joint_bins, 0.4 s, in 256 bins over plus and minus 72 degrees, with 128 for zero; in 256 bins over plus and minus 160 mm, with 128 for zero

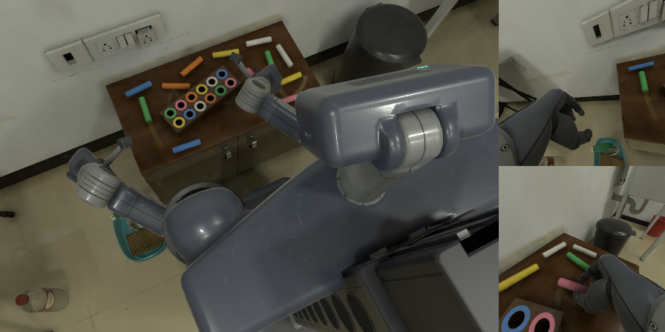R joints -26 16 -6 81 -42 -87 118, 519 -116 427, 46 9 -88, 20 -98 0, 5, tips 15 32 124, 15 61 125, 7 43 68, -10 41 61, -21 40 55. L joints 29 7 11 118 13 -89 -4, 395 382 527, 8 -15 -99, -87 -50 0, 17, tips 15 -24 124, 15 -69 125, 6 -44 74, -10 -40 66, -21 -40 59. Torso joints 222. Base. Camera -32 219 1479, 28 -17 -95, -43 -90 4

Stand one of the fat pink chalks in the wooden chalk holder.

128 142 125 130 141 116 80 0 128 128 128 128 128 128 128 128 128 128 128 128 128 128 128 128 128 128 128 128 128 128 46 128 128 128 128 128 128 128 128 128 128 128 128 128 128 128 128 128 128 128
